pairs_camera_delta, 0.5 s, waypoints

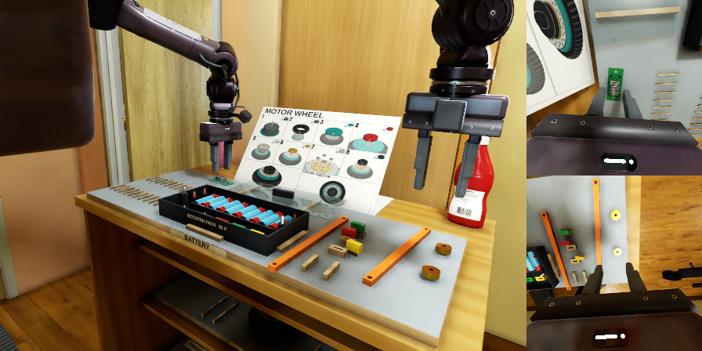R 244 11 455, -3 96 27, 81 18 -56, 40. L -116 -26 912, -4 96 27, -70 17 -70, 31. Base. Camera 280, 3 -96 -26

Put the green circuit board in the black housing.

R: position x=+0 y=+0 z=+0 | L: position x=-1 y=+28 z=+6 rotation rx=-0.3 ry=+0.1 rz=-0.3 | base forward=+0 left=+0 turn_left=+0.0
